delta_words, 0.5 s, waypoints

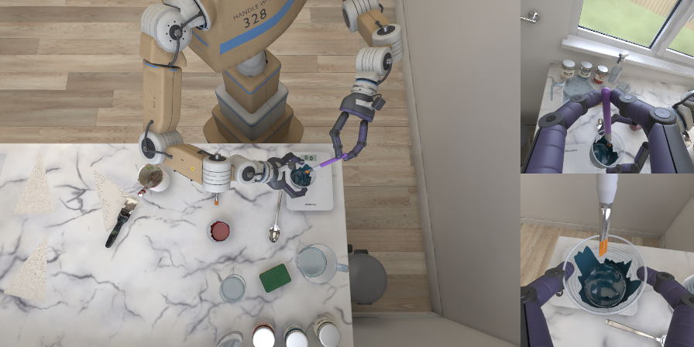R 132 923 212, 76 65 7, 10 0 -100, 69, tips 0 -45 146, 0 40 142. L 207 732 225, -31 28 -91, -90 -39 18, 5, tips 0 10 146, 0 -12 146. Camera 2028, 0 97 23, 100 0 0

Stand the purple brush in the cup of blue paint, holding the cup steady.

R close 14t500505500i500493500 L left 4 down 18 tipaway 0 close 5t500494498i500510496
